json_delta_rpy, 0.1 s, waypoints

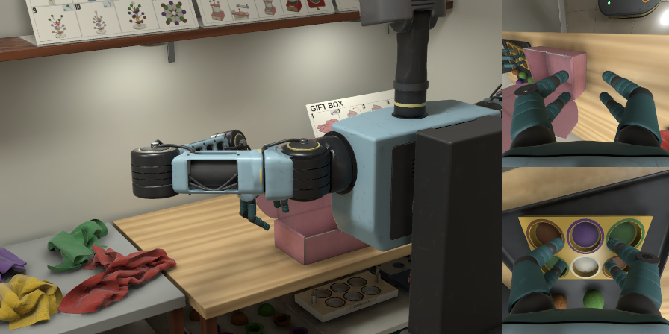R 446 -398 23, 0 -1 -100, 21 98 -1, 57, tips 19 -37 131, 19 37 131, -19 37 131, -19 -37 131. L 408 101 154, 0 -50 -87, 0 87 -50, 46, tips 18 31 131, 19 -31 131, -19 -31 131, -19 30 131. Base. Camera -972 952 827, 82 -47 -32, -51 -86 -3

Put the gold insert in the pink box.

{"right": {"position": {"x": 0.1, "y": 0.0, "z": 69.8}, "rotation": {"roll": 0.7, "pitch": 0.0, "yaw": 0.3}, "grip": 0.38, "thumb": {"thumb_x": -0.4, "thumb_y": 12.2, "thumb_z": -1.7}, "index": {"index_x": 0.0, "index_y": -20.4, "index_z": -3.8}, "middle": {"middle_x": 0.0, "middle_y": -20.2, "middle_z": -3.8}, "ring": {"ring_x": 0.0, "ring_y": 19.9, "ring_z": -3.7}}, "left": {"position": {"x": -0.2, "y": -0.1, "z": 0.2}, "rotation": {"roll": 0.4, "pitch": 0.0, "yaw": 0.0}, "thumb": {"thumb_x": 0.0, "thumb_y": 0.4, "thumb_z": -0.2}, "index": {"index_x": 0.0, "index_y": -0.4, "index_z": 0.0}, "middle": {"middle_x": 0.0, "middle_y": -0.7, "middle_z": 0.0}, "ring": {"ring_x": 0.0, "ring_y": 0.3, "ring_z": 0.0}}, "base": {"forward": 0.7, "left": -0.3, "turn_left": 0.0}}
